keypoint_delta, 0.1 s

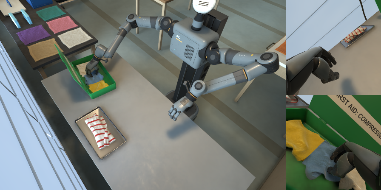R -371 1077 1022, 0 100 0, -84 -1 -54, 25, tips 17 26 124, 25 67 125, 6 67 125, -14 68 121. L 213 923 561, -16 98 -12, 77 20 61, 26, tips 17 -26 123, 25 -68 124, 6 -68 124, -14 -68 121. Base. Camera 1106, 2 80 60, 100 -3 0

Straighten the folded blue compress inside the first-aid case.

R500495500503499502496499497t500498501i500503500m500503500r500502500 L500500500503501503496499497t500500500i500499500m500499500r500500500
